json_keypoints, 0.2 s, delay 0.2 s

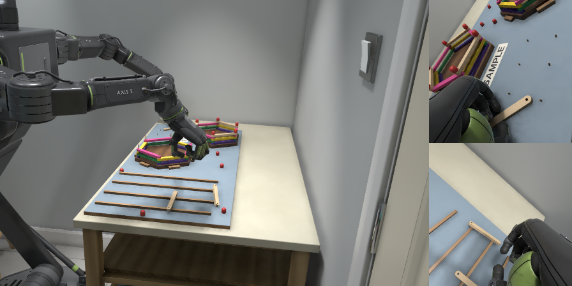R 593 -135 140, -15 6 -99, 97 18 -13, 9, tips 18 30 106, 18 64 108, 7 44 74, -10 40 66, -22 39 60. L 422 526 7, 0 -1 -100, -72 69 -1, 8, tips 18 -30 106, 18 -63 107, 7 -43 74, -9 -40 66, -22 -39 60. Base. Camera 760 -1135 557, -9 94 -34, 99 11 5
{"right": {"points": [610.3, -142.8, 258.9, 578.6, -137.8, 142.4, 606.5, -132.6, 138.5], "thumb": [17.7, 30.0, 106.3], "index": [17.6, 63.8, 107.8], "middle": [6.5, 43.6, 73.7], "ring": [-9.8, 40.1, 66.0], "little": [-21.5, 39.3, 59.7]}, "left": {"points": [421.7, 527.2, 127.2, 411.7, 535.9, 7.1, 432.0, 516.6, 7.3], "thumb": [17.9, -30.1, 106.2], "index": [17.8, -63.1, 107.4], "middle": [6.6, -43.1, 74.0], "ring": [-9.5, -40.1, 66.4], "little": [-21.6, -38.7, 59.6]}, "base": [0.0, 0.0, 0.000]}

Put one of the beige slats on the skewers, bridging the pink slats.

{"right": {"points": [610.6, -142.7, 258.7, 578.8, -137.5, 142.2, 607.0, -132.2, 138.3], "thumb": [17.7, 30.1, 106.3], "index": [17.5, 64.1, 108.0], "middle": [6.5, 43.7, 73.9], "ring": [-9.9, 40.2, 65.7], "little": [-21.4, 39.3, 59.7]}, "left": {"points": [421.6, 527.2, 126.3, 413.5, 534.0, 6.2, 429.9, 518.5, 6.3], "thumb": [17.8, -33.4, 106.0], "index": [18.4, -57.7, 107.1], "middle": [6.5, -43.2, 74.3], "ring": [-9.5, -40.1, 65.5], "little": [-21.5, -39.1, 58.9]}}
